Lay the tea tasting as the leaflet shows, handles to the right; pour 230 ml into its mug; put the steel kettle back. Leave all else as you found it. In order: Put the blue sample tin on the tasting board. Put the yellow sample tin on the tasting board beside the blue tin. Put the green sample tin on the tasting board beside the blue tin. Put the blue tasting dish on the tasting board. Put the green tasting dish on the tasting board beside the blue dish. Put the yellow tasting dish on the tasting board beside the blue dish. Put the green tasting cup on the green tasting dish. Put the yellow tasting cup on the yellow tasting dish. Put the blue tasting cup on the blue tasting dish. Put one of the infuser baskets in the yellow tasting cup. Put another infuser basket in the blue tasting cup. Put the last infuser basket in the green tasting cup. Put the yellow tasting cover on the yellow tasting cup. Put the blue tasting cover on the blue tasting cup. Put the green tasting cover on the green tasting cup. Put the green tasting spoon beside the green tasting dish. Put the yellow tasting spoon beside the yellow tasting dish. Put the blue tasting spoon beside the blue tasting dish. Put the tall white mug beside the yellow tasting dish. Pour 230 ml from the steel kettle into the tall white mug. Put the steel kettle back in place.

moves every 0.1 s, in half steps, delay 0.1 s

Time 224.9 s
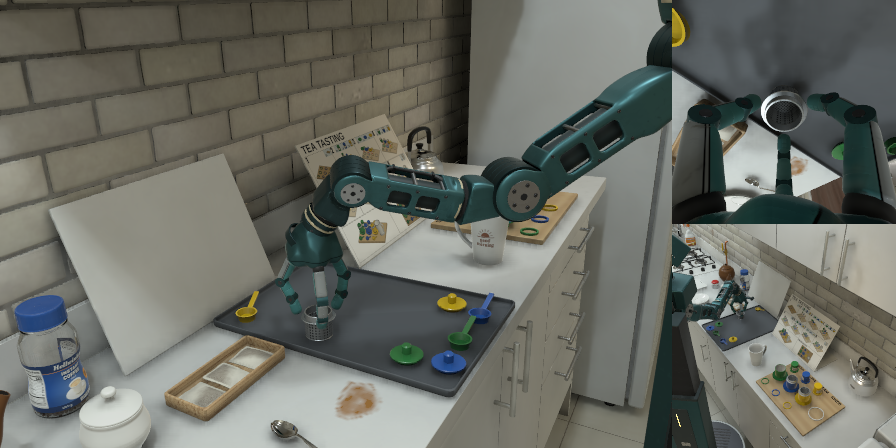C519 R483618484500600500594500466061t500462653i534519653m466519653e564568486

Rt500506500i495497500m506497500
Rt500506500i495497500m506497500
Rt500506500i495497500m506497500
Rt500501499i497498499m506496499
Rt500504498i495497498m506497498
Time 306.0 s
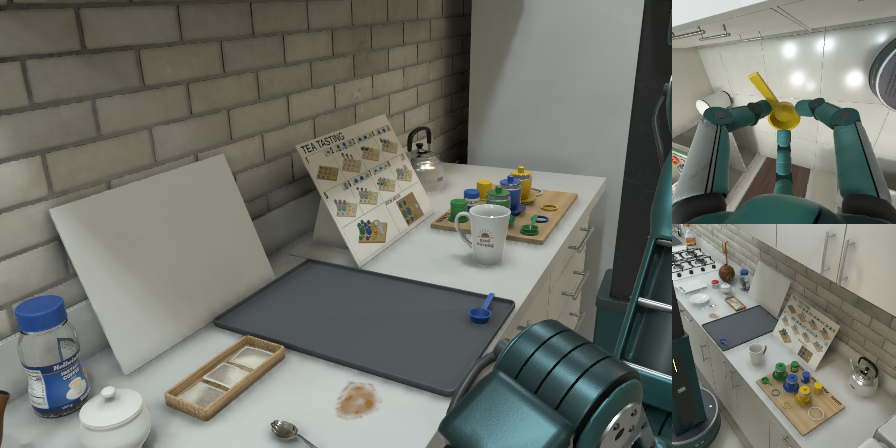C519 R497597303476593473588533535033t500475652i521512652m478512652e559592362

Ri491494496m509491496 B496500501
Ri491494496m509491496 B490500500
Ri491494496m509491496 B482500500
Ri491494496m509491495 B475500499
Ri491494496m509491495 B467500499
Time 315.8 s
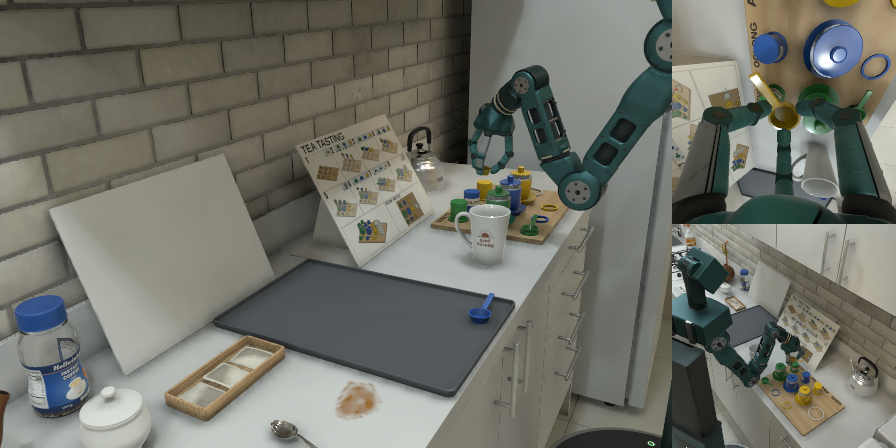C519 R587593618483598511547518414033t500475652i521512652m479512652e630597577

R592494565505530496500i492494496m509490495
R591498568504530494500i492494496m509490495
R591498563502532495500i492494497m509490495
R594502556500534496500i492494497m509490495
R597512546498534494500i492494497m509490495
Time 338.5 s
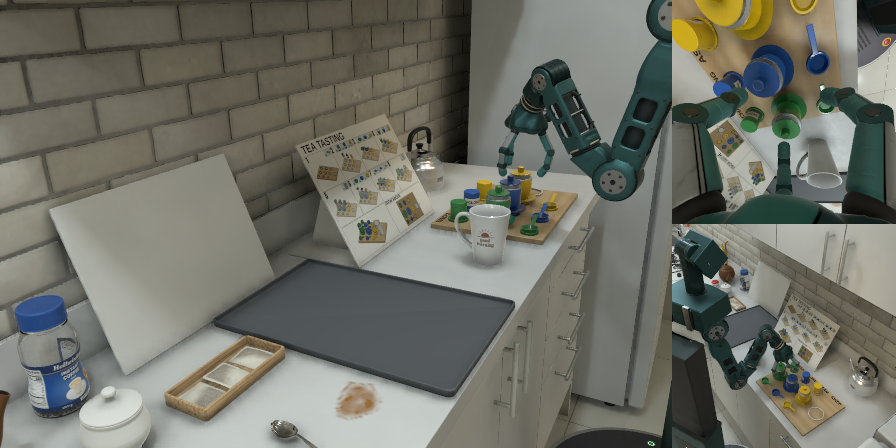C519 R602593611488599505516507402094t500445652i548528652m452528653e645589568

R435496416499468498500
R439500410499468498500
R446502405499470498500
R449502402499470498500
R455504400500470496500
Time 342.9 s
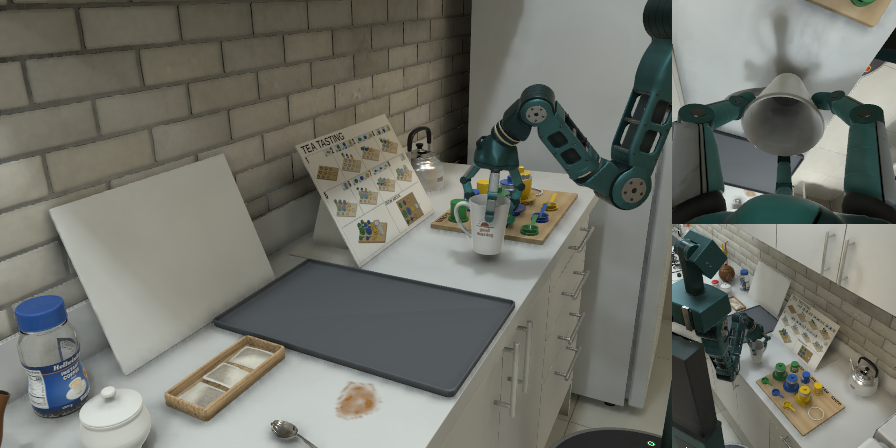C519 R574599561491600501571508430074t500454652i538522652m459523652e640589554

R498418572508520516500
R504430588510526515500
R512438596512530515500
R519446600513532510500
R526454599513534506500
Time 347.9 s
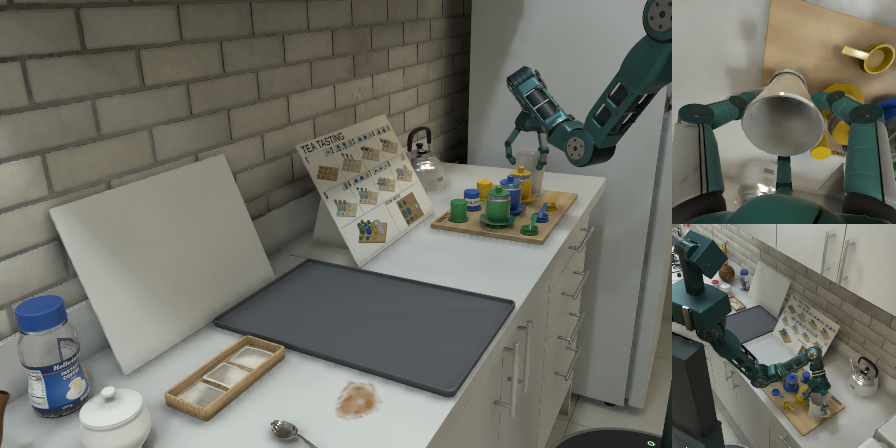C519 R629603666501600507425506434074t500454652i538522652m460523652e640578598

Rm537484486
R500500500t500515497i481490495m520492495
Rt500500501i499500500m500500501
Rt500499500i501500500m499500500
Rt500499500i501501500m499501500
Rt500499500i501501500m499501500
Rt500498500i502501500m499501500
Rt500492500i508505500m494504500
Rt500492500
Rt500495500i505503500m496502500
hold
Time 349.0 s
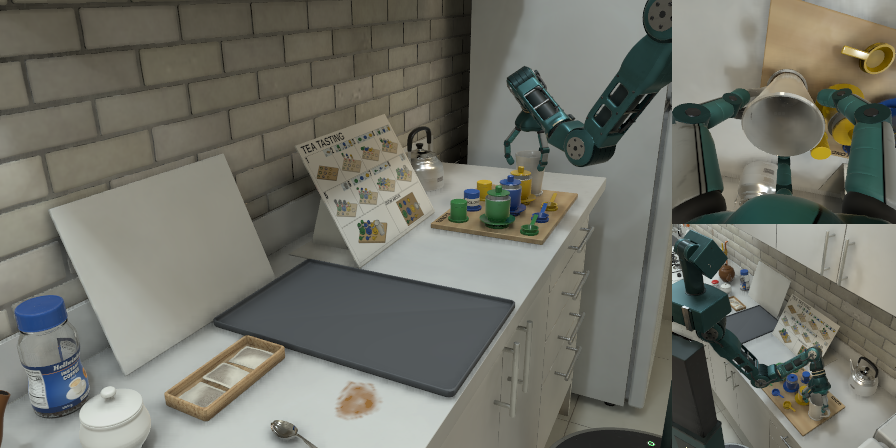C519 R629603666501600507425506434092t500446652i546527652m453527652e640578598

R500488500
R500470500
R498454501
R497450503
R497458503502502499500
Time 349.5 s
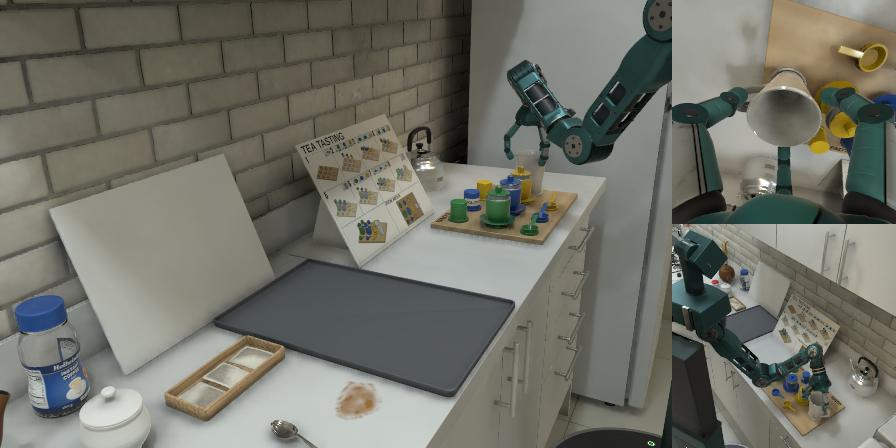C519 R629599666501600507425506434094t500444652i548528652m452528652e639577600

hold
R500494500500500500500
hold
hold
R497484508504502500500t500506500i495497500m505497500
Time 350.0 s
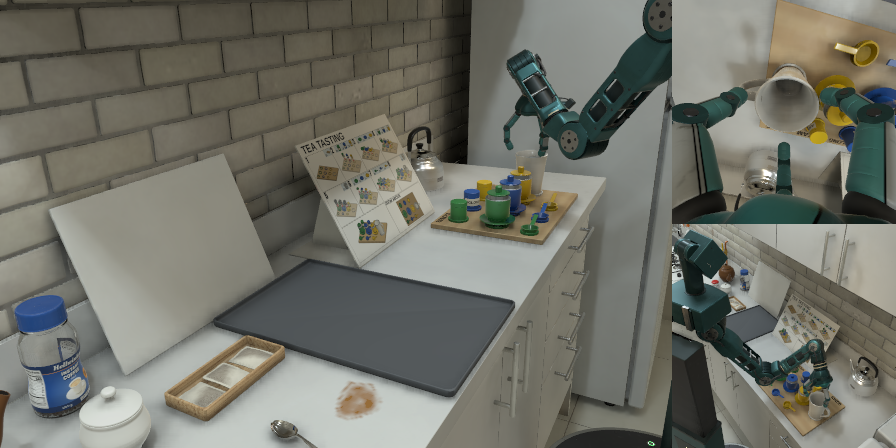C519 R629593666502600508425506434094t500444652i548528652m452528652e638575602

R488468520507508502500t500511500i490494500m510494500
R467464543516522509500t500512500i489494500m511494500
R445470564523536515500t500511500i490494500m510494500
R431474576526544522500t500507499i491495499m509495499
R426476576523546527500t500501500i499500500m501499500
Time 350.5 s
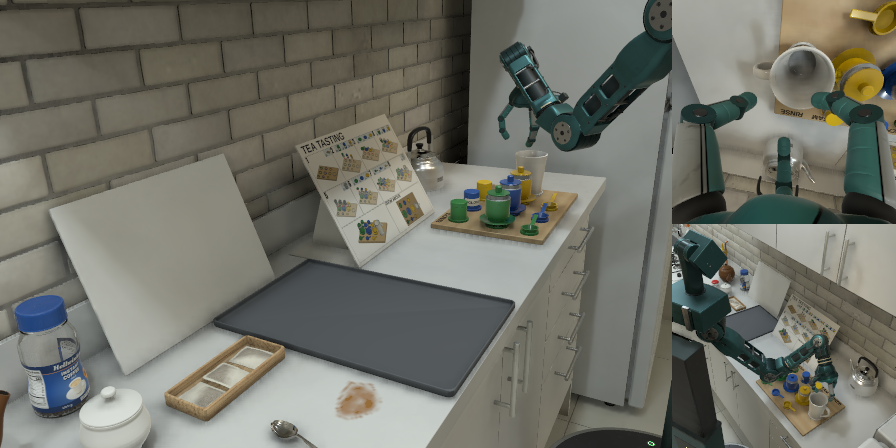C519 R623586674498598518416508447070t500457653i537522652m462522652e634570607

R427478571521546533500t500504499i496498499m504497499
R428480564516546537500t500501501i501500501m500500501
R431484555511546539500
R434486547508544542500
R440490538503544542500
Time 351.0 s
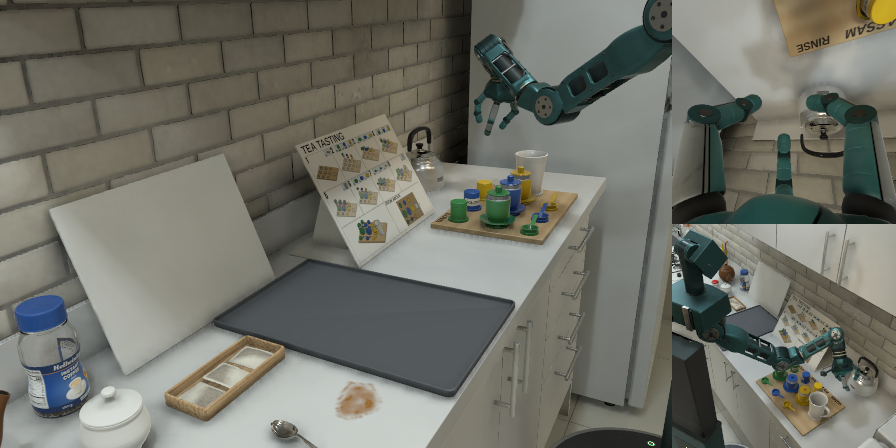C519 R604581693483591537402488485061t500461653i534520652m467519653e626555617

R447492534500544543500
R454492526497544542500
R459492522494544541500
R465494516490546540500
R468494512487546539500
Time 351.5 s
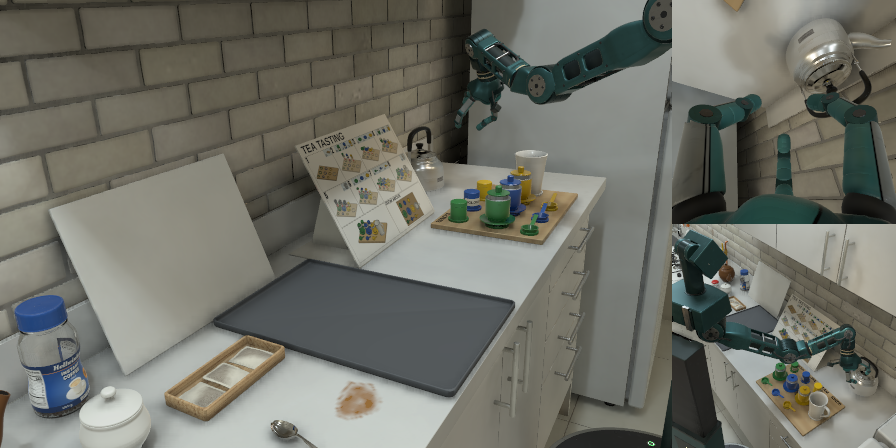C519 R590579701468582547414454523062t500461653i534520653m466519653e623544623

R474496510486546536500
R477498507483546534500
R482498503481546535500
R487498499479544534500
R492500497477544535500
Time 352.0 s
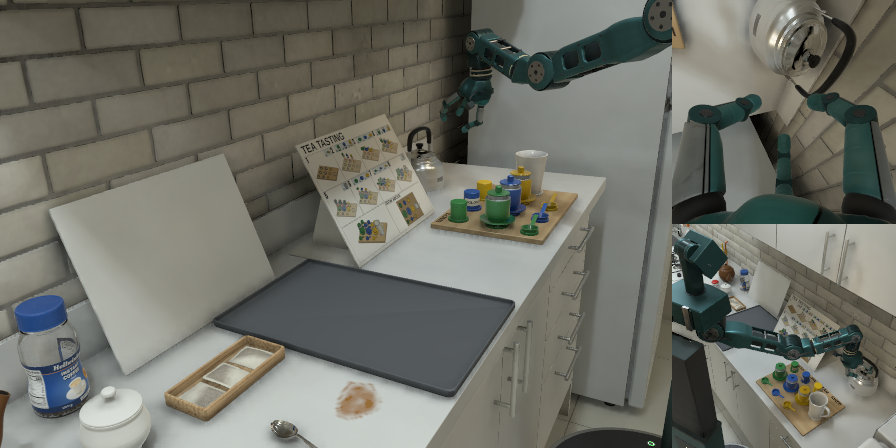C519 R583578704463578551450437559062t500461653i534520653m466519653e625537627

R493502494476544533500
R496504491474544532500
R498504488473544530500
R499506486471544531500
R498508484471542531500
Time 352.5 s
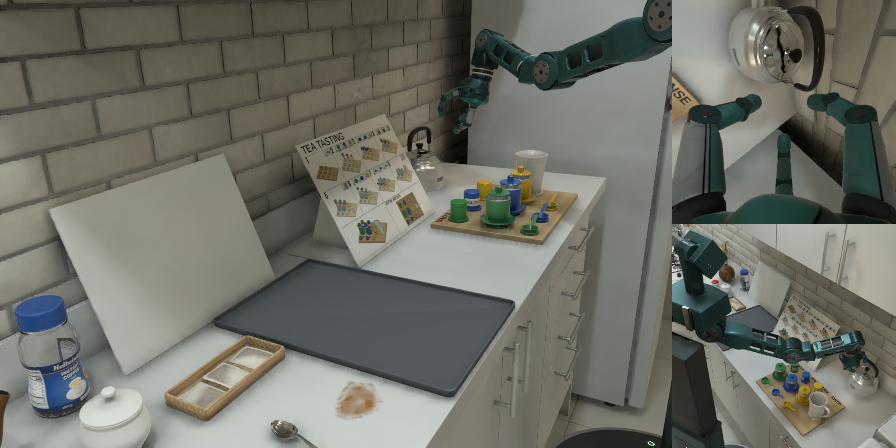C519 R581578702461578550496445583062t500461653i534520653m466519653e629538629

R500510478468540529500
R500510477467540530500
R497512480467540530500
R493510488469542531500
R490506495474542534500
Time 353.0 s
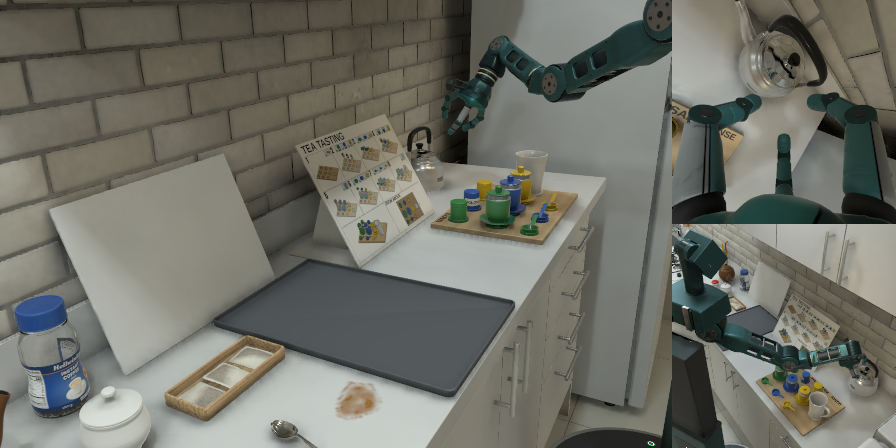C519 R581581697458580543540474588062t500461653i534520653m466519653e634546627

R486504503477544535500
R484502508480544536500
R484500508480544536500
R484500508478542537500
R484500508478540537500
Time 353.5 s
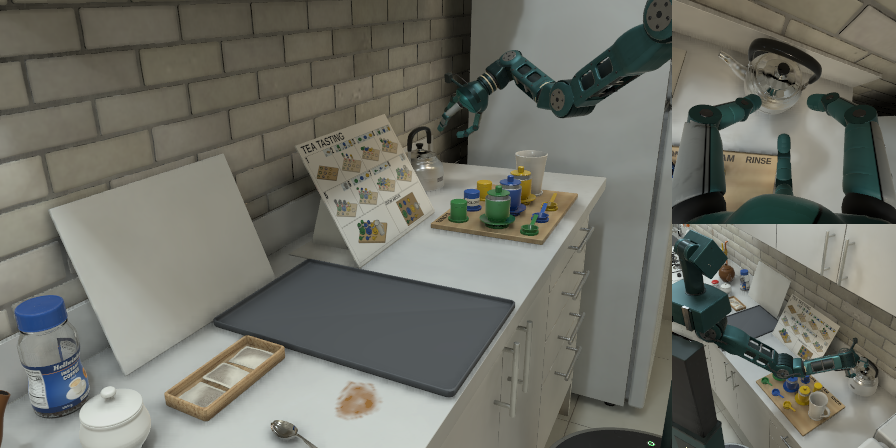C519 R577582698451575544574509567062t500461653i534520653m466519653e639555623

R485500510476540537500
R485500510476540537500
R484500508474540538500
R484502508474538538500
R484502508474536538500
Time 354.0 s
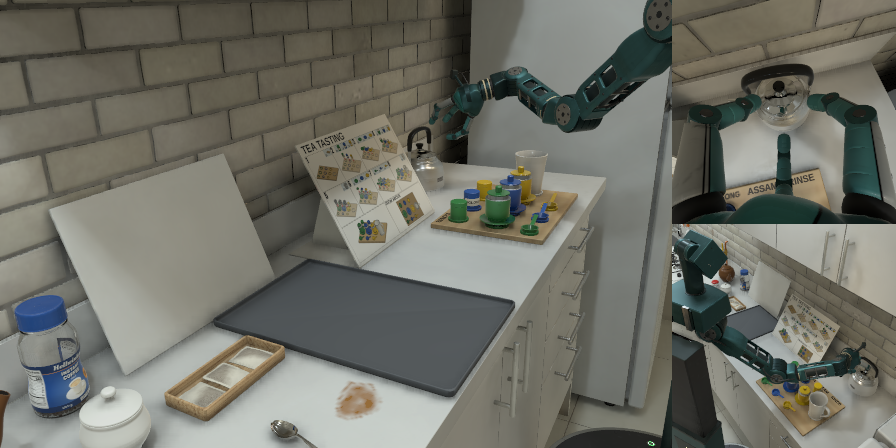C519 R573581700444568548583547531062t500461653i534520653m466519653e640563617

R482500509475536540500
R482500509473536541500
R484502508470534539500
R484500508470532538500
R486502508473530536500
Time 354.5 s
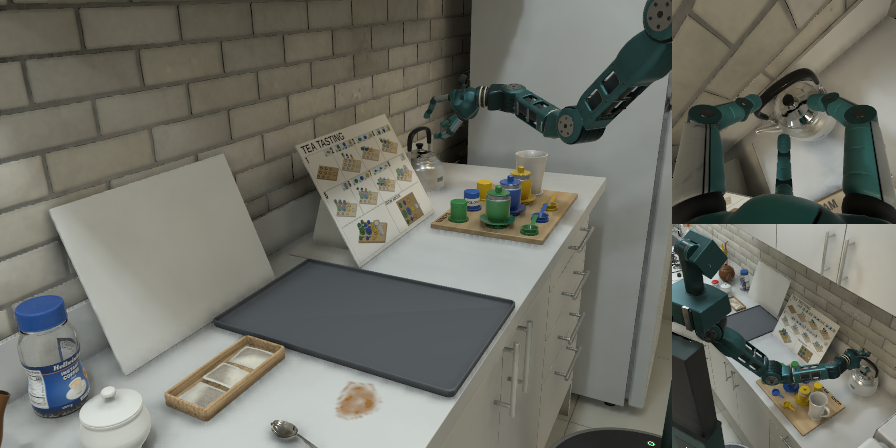C519 R568581703437559551564576491062t500461653i534520653m466519653e640568611

R490500506477524530500
R491500504485518521500
R494500502492510512500
hold
hold
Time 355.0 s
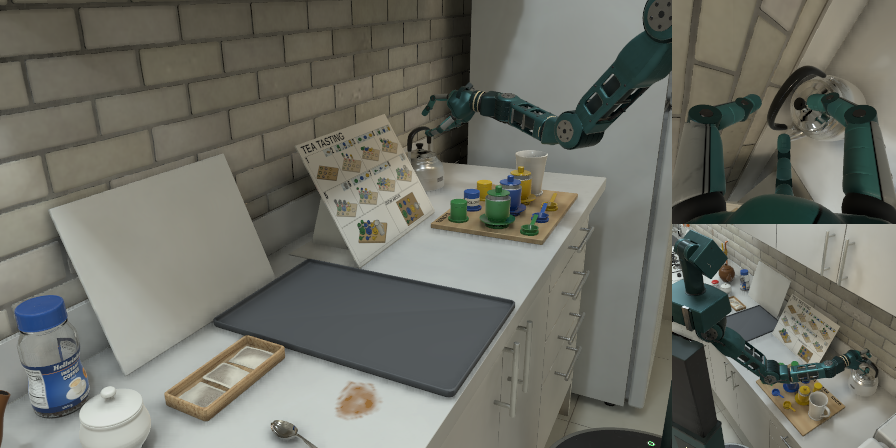C519 R565581705434553553541585467062t500461653i534520653m466519653e638570608

hold
R490506508500498500500
R479516517501494497500
R468520523
R468522523500496500500
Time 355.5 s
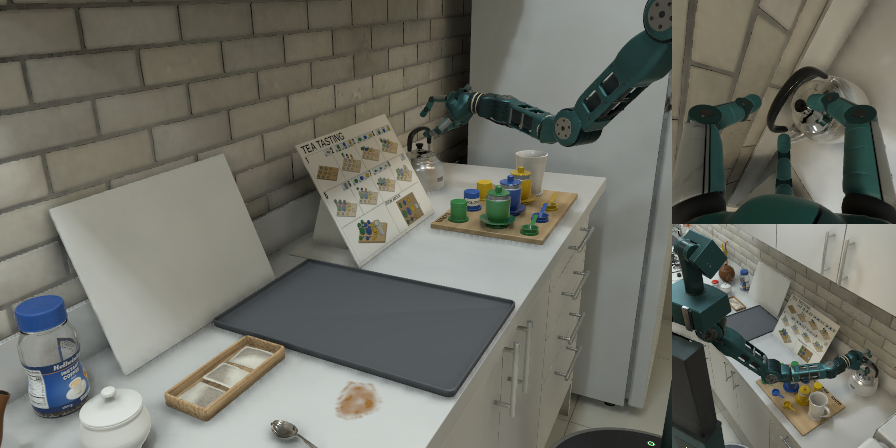C519 R563583706433553552542585467062t500461653i534520653m466519653e636568610

R475518518
R484510513
R487500510
R488494507
hold
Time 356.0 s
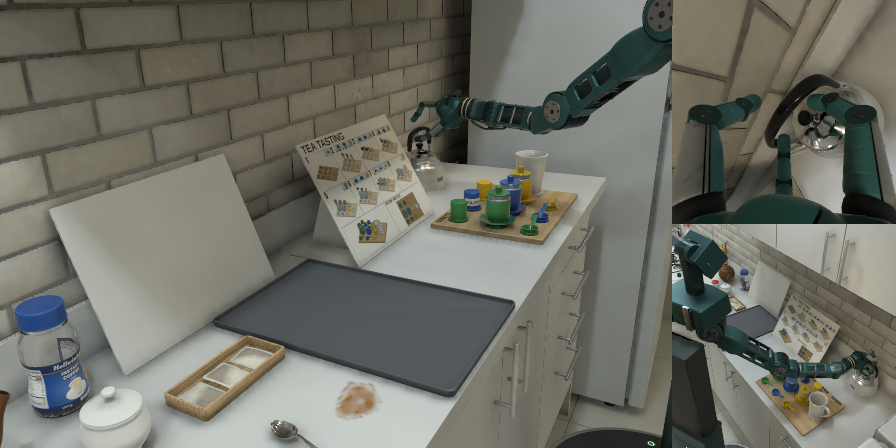C519 R558586711432553551542585468062t500461653i534520653m466519653e632559617

hold
R500500500
hold
Rt500511500
Rt500514503
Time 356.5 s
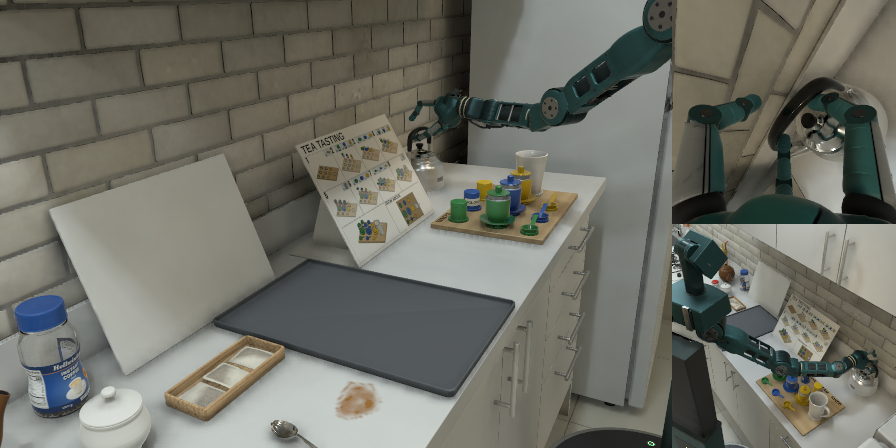C519 R557586711432553551543585468061t500461653i534520653m466519653e631558618

Rt500525494
Rt500530487
Rt500530484
Rt500524485
Rt500523485
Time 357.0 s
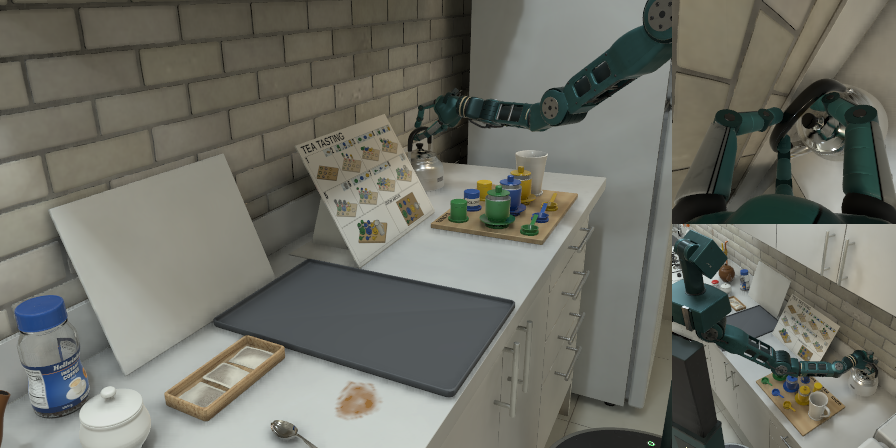C519 R557586711432553551542585468043t500490647i535520653m466520653e631558618

Ri498499499m501499499
Rt500522485
Rm502499499
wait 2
R500492500
R502478499
R511462500
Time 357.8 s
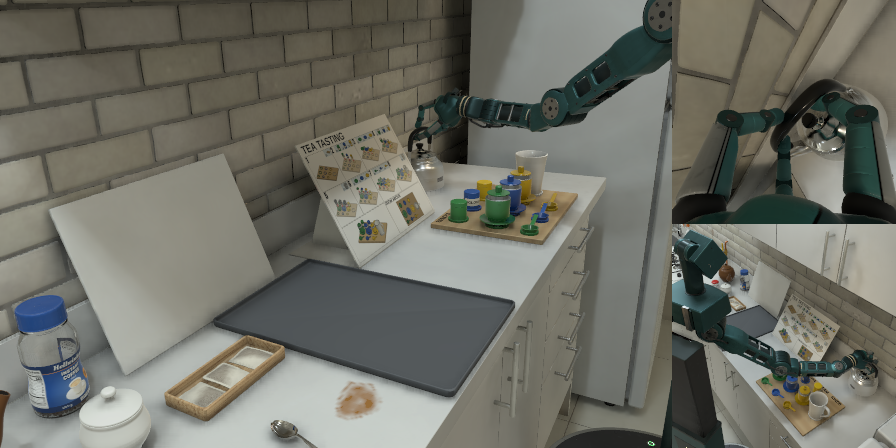C519 R557585711432553551542585468042t500491647i535520652m466520652e631558618

R526444501502502499500
R549432500503506501500
R567428496503510501500
R577430494501510502500
R579432493501510502500
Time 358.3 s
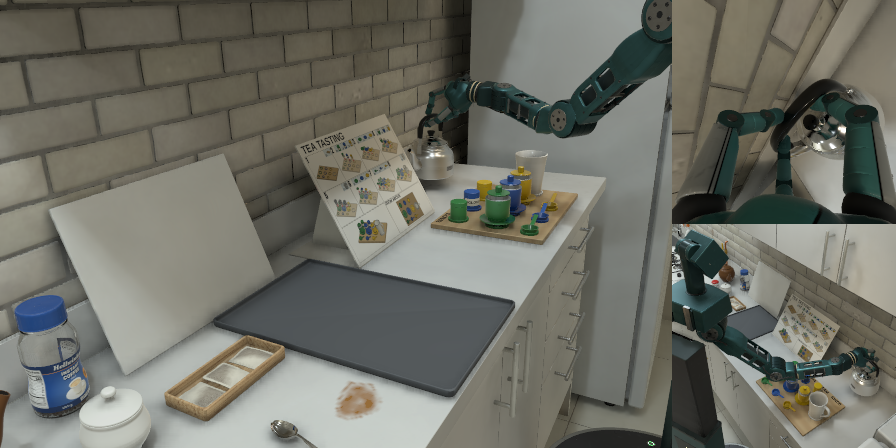C519 R567574711435554554542584466042t500491647i534520652m466520652e636564614

R578438491501510502500
R578438491501510502500
R581440488501510502500
R584444485501510502500
R585448482500510500500
